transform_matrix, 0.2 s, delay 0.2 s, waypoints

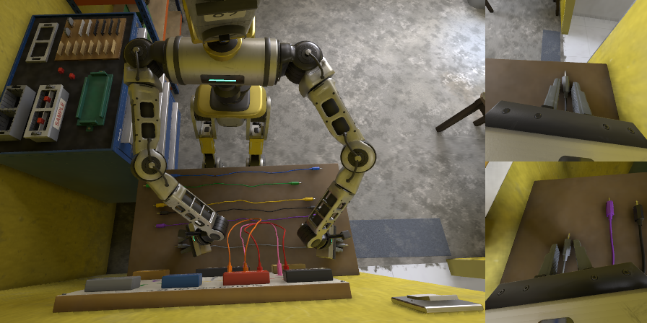R 530 -154 16, 25 -66 -70, -94 -35 0, 29. L 515 421 16, 10 70 -71, 99 -15 0, 23. Base. Camera 552 64 952, -36 -1 -93, -2 100 0
right matrix: 0.249 -0.936 0.249 0.530 -0.659 -0.352 -0.665 -0.154 0.710 0.001 -0.704 0.016; gripper: 0.029
left matrix: 0.103 0.989 0.103 0.515 0.698 -0.145 0.701 0.421 0.709 0.000 -0.706 0.016; gripper: 0.023
base: 0.000 0.000 0.000

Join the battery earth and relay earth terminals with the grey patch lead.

right matrix: 0.253 -0.934 0.252 0.530 -0.658 -0.357 -0.663 -0.154 0.710 0.002 -0.705 0.014; gripper: 0.000
left matrix: 0.106 0.989 0.104 0.515 0.699 -0.149 0.699 0.421 0.707 -0.001 -0.707 0.015; gripper: 0.000
